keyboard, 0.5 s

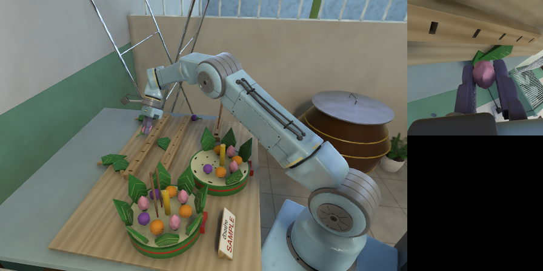R -216 465 718, -27 82 -51, 54 -31 -78, 20. Base. Camera 547, 0 56 83, 100 -1 0

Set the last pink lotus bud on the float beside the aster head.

> d74 r16 s49 i3 e11 l26 x4
